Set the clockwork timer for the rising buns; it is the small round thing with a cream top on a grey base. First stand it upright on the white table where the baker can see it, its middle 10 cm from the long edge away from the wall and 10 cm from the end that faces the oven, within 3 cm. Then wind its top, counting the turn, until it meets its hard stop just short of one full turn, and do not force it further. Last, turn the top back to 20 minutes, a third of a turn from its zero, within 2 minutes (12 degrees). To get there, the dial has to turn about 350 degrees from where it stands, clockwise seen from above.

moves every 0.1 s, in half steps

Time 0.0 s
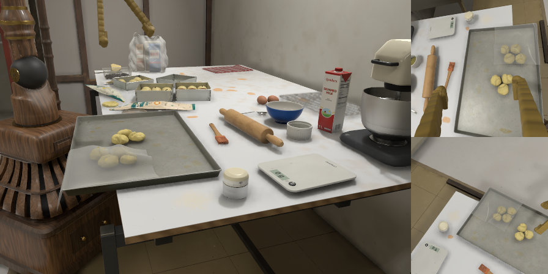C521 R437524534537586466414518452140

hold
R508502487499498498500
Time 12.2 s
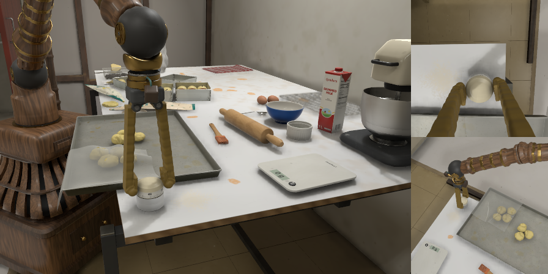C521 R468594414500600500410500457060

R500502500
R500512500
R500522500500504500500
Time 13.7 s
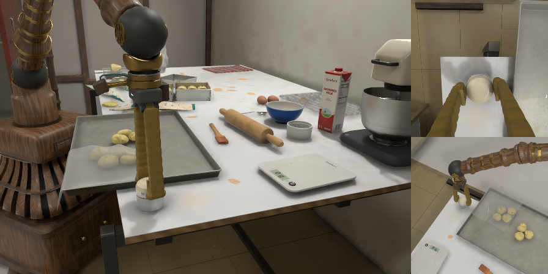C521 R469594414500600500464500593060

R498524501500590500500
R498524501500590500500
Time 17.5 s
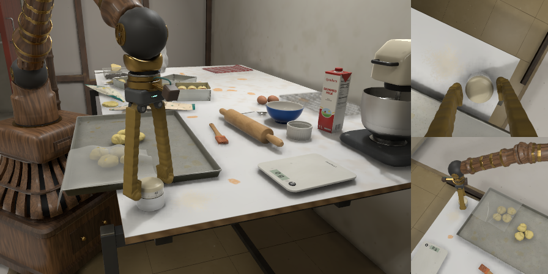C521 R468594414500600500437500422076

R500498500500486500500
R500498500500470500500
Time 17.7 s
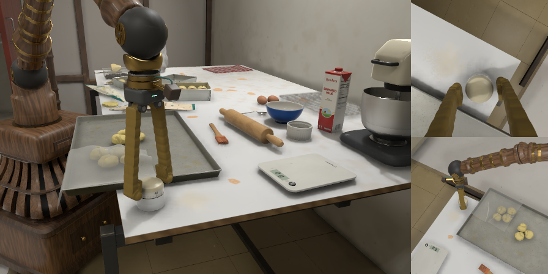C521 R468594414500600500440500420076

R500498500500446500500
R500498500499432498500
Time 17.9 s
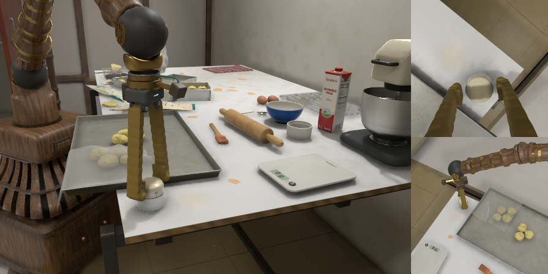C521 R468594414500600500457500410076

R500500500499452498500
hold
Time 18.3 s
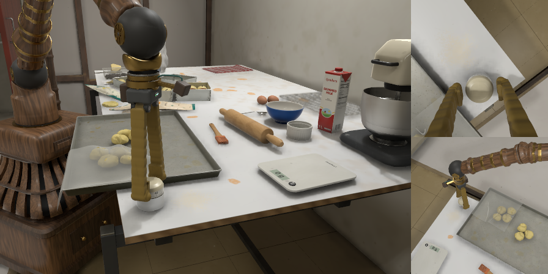C521 R468594414500600500477500403076

hold
hold
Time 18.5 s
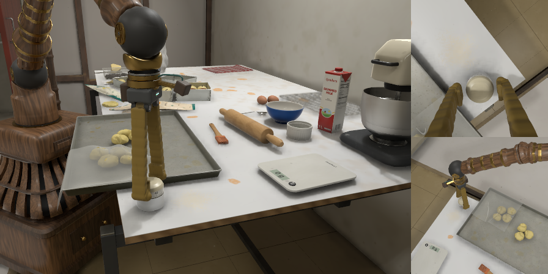C521 R469594414500600500477500403076

hold
hold
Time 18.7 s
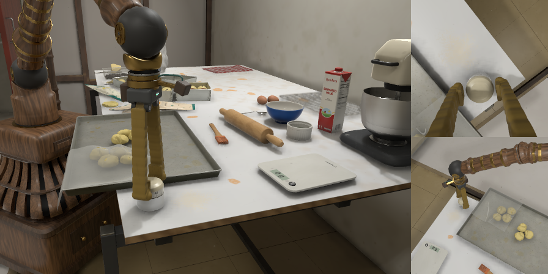C521 R469594414500600500477500403070

hold
hold
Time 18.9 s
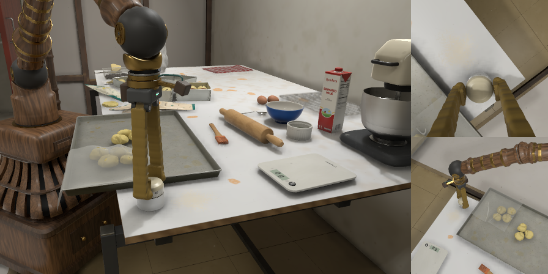C521 R469594414500600500477500403061

hold
hold
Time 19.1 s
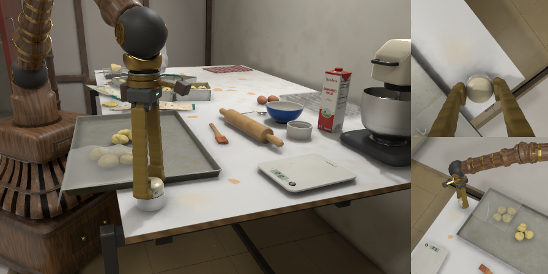C521 R469594414500600500477500403060

hold
R500502500
R500512500
R498522501500502500500
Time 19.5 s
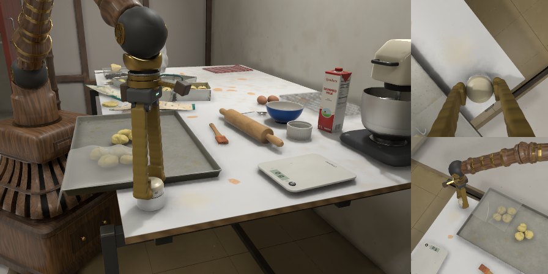C521 R469594414500600500477500403060

R498524501500516500500
R498524501501532502500
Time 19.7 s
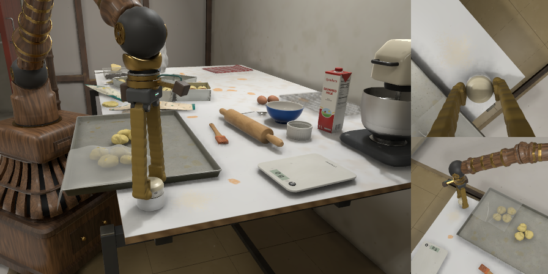C521 R469594414501600499472500404060

R498524501501540502500
R498522501500542500500
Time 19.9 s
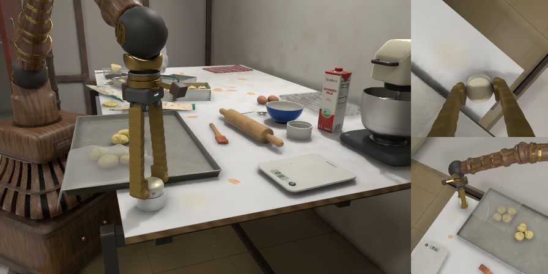C521 R469594414500600500459500409060

R498518501500536500500
R498512501501526502500
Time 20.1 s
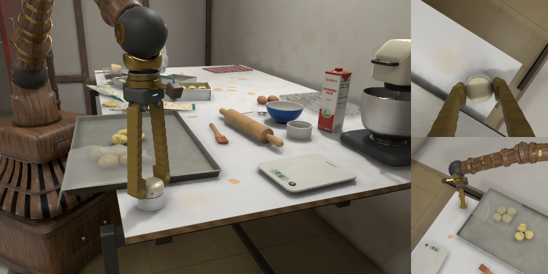C521 R469594414500600499445500417060

R498510501501516502500
hold
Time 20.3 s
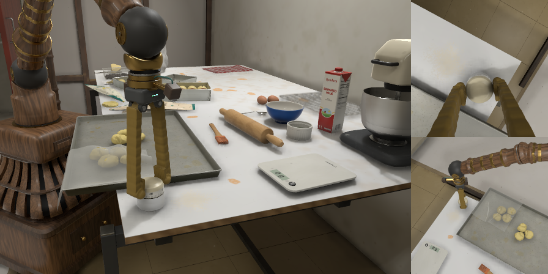C521 R469594414500600500441500419060

hold
R499518498
R499522498500496500500
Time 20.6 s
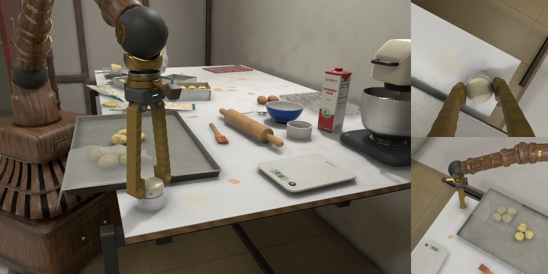C521 R469594414500600500441500420060

R498524501500476500500
R498524501500454500500
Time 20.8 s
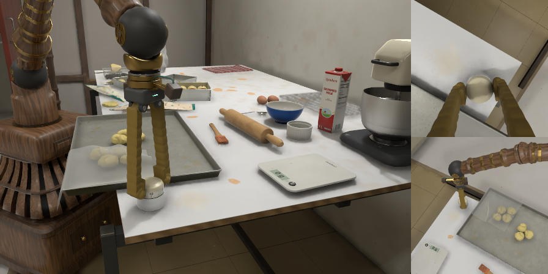C521 R469594414500600500447500415060

R498524501500434500500
R498524501500418500500
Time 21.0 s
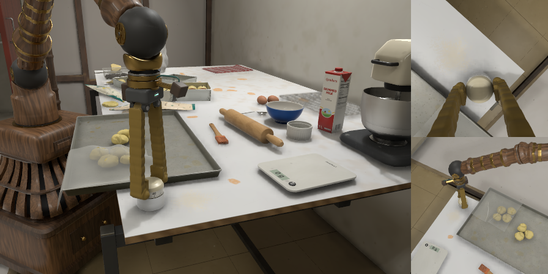C521 R469594414500600499461500408060

R498524501500410500500
R498524501500408500500
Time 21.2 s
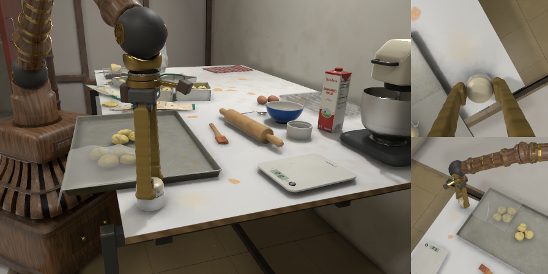C521 R469594414500600500501500400060

R498524501500408500500
R498524501500410500500
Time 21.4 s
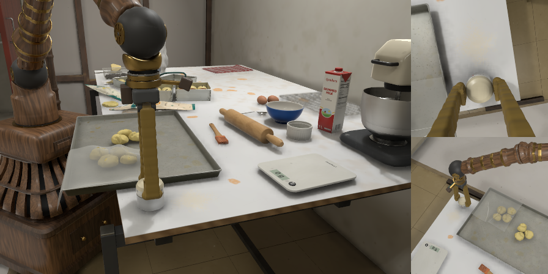C521 R469594414501600500534499406060

R498524501500410500500
R498524501500408500500
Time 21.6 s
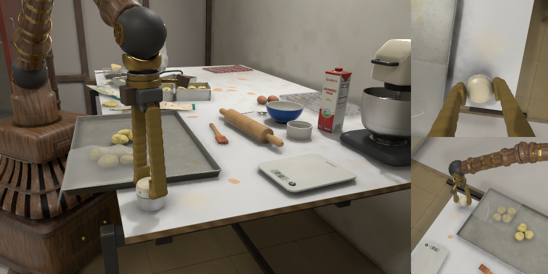C521 R469594414501600500556499417060

R498524501500408500500
R498524501500410500500
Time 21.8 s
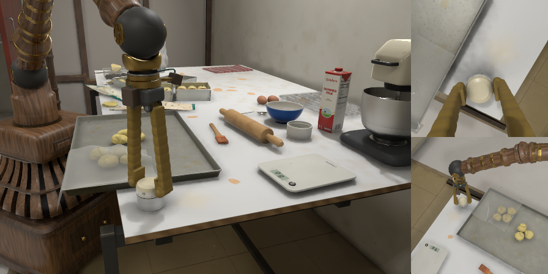C521 R469594414501600500586499448060

R498524501500410500500
R498524501500408500500
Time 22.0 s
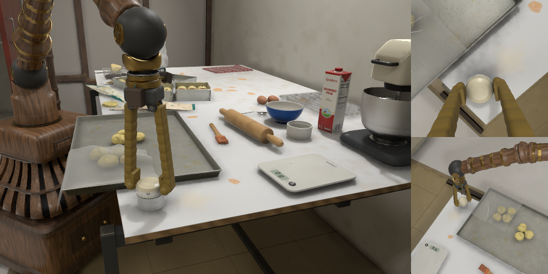C521 R469594414501600500598499479060

R498524501500408500500
R498524501500410500500
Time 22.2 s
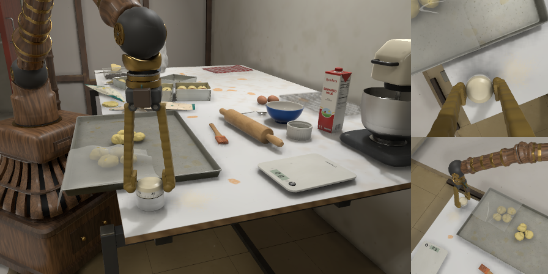C521 R469594414501600500599499513060

R498524501500410500500
R498524501500408500500
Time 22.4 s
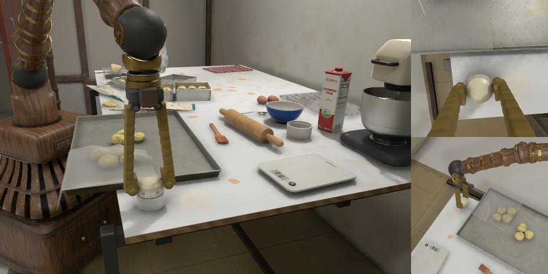C521 R469594414501600500589499545060

R498524501500408500500
R498524501500410500500
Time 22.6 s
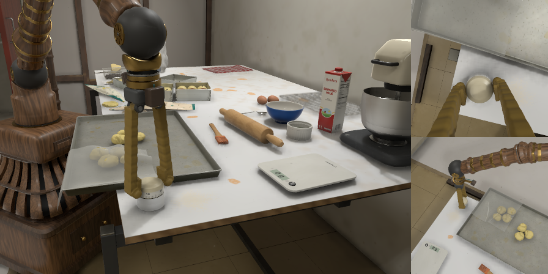C521 R469594414501600500575499566060

R498524501500410500500
R498524501500408500500
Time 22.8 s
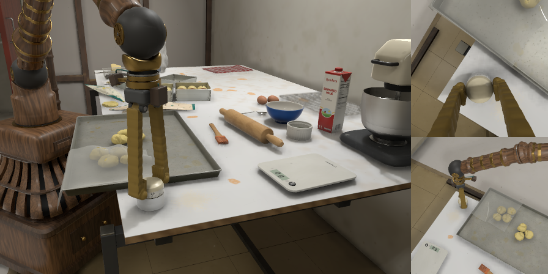C521 R469594414501600500542499591060

R498524501498408501500
R498524501498414501500
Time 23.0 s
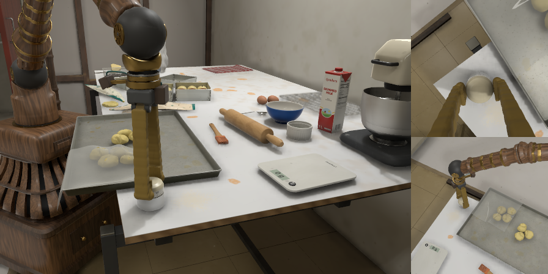C521 R469594414501600500509499600060

R498524501498424501500
R498524501500444500500
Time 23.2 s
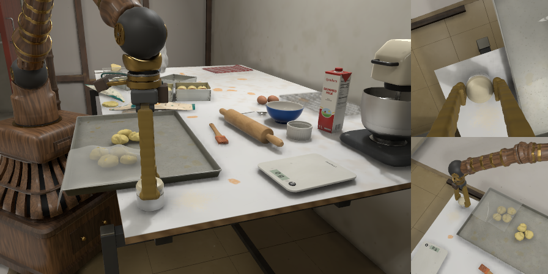C521 R469594414500600500487500599060

R498524501500472500500
hold
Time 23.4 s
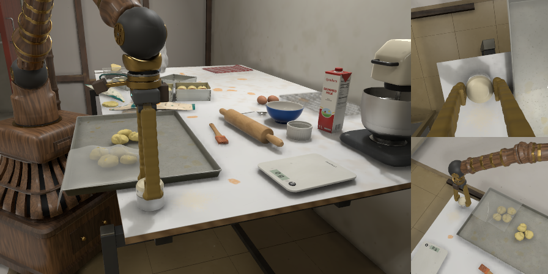C521 R469594414500600500469500595060

hold
R498512501
R498502501498500501526
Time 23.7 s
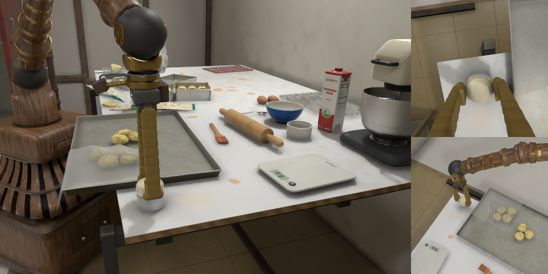C521 R469594414500600500469500595060

R498500501
R500500500
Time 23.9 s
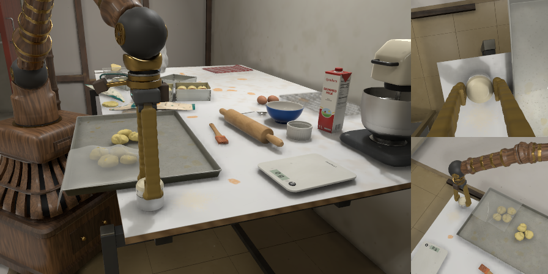C521 R468594414500600500469500595060

hold
hold
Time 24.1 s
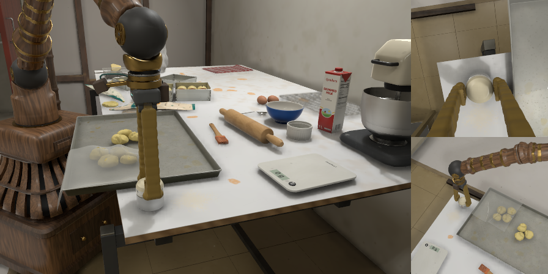C521 R468594414500600500469500595063

hold
hold
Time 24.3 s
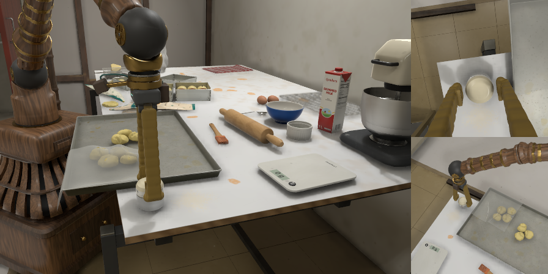C521 R468594414500600500469500595079

hold
R500492500500500500503
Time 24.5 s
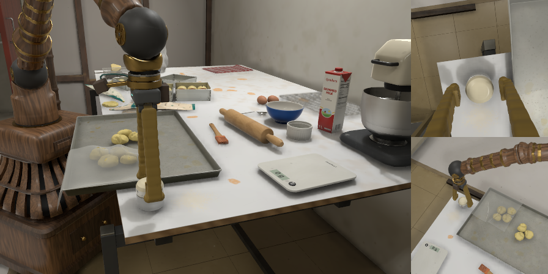C521 R468594414500600500469500595086

R498466501
R497438502498500497504
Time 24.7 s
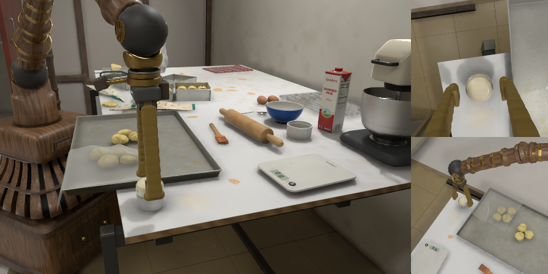C521 R468593414500600500469500595089

R493422507488500489500
R490418514479500483505
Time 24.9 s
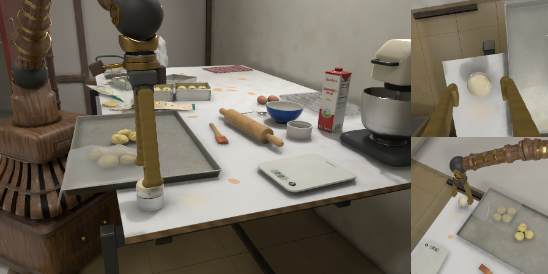C521 R468583414503600496469505595093

R483420524475500481500
R475430531475500481500
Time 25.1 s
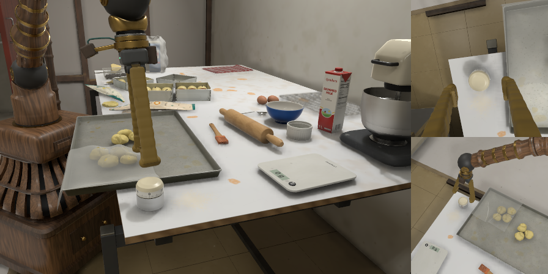C521 R467576416509599489469513594098

R468438539475500481504
R462448548475500481500
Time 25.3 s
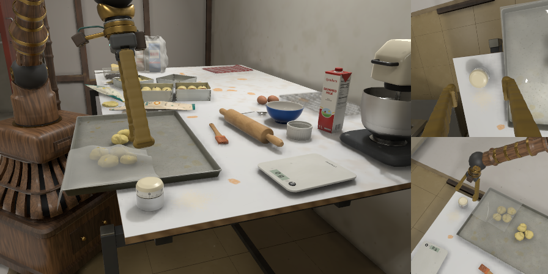C521 R463568421518596477471527592102

R461460549478500481500
R464472544481500484500
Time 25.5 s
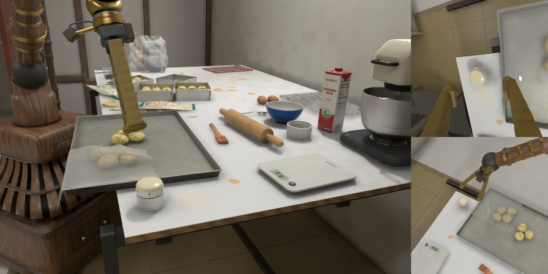C521 R458563426525591468474538589102

R475484531489500491500
hold
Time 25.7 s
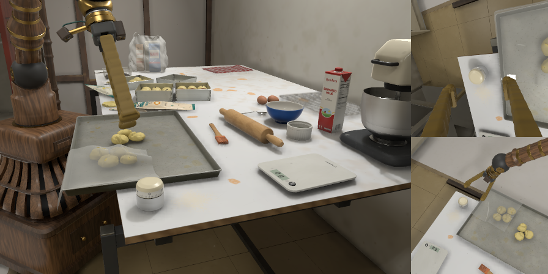C521 R455561430529588463475544586102

R498500504500500500503
R500500500
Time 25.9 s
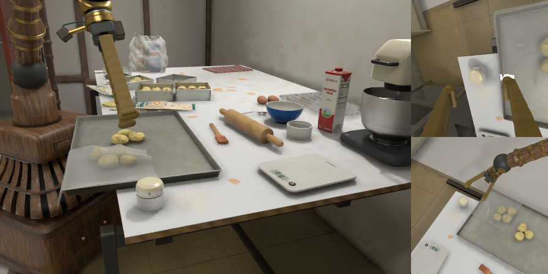C521 R455561431529588463475544586102

hold
hold
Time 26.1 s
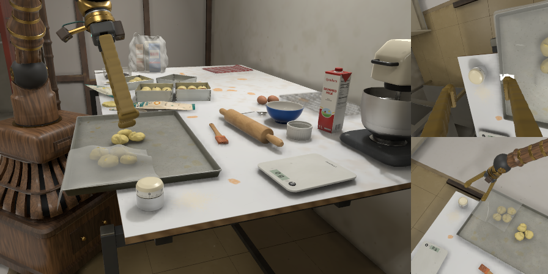C521 R455561430529588463475544586104

hold
hold
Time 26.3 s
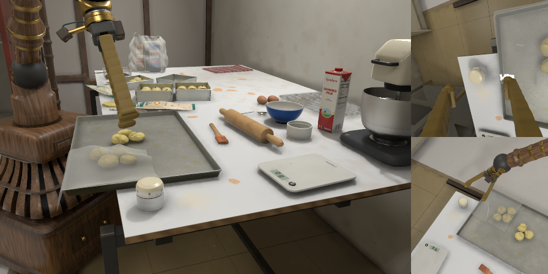C521 R455561430529588463475544586105

hold
hold
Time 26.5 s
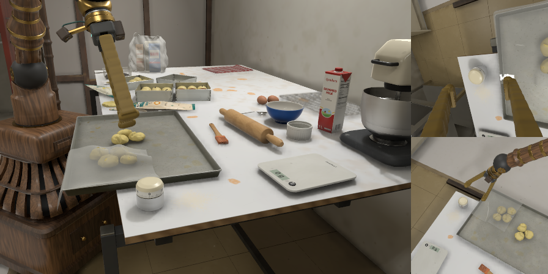C521 R455561430529588463475544586105

hold
hold
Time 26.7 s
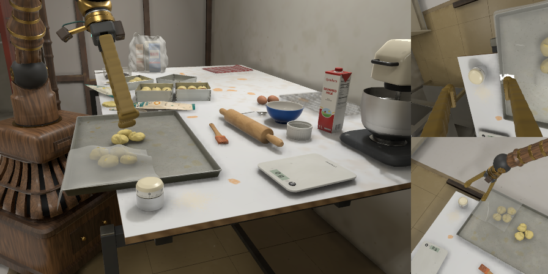C521 R455561430529588463475544586105

hold
hold
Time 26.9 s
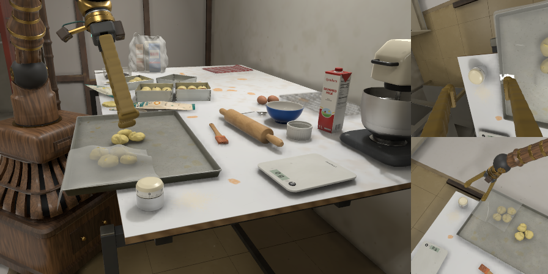C521 R455561430529588463475544586105

hold
hold
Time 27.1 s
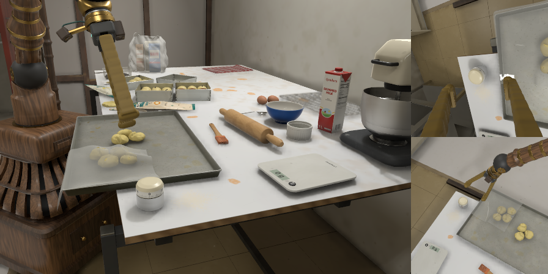C521 R455561430529588463475544586105

hold
hold
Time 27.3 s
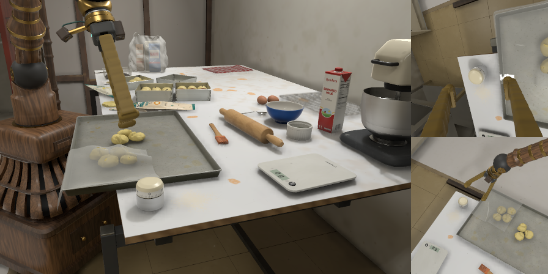C521 R455561430529588463475544586105

hold
hold
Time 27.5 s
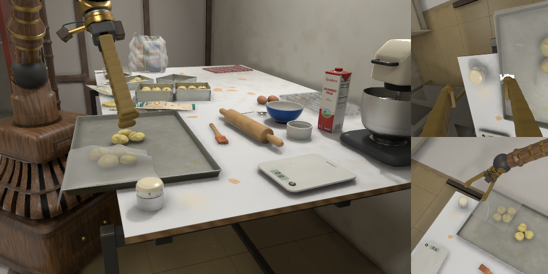C521 R455561430529588463475544586105

done
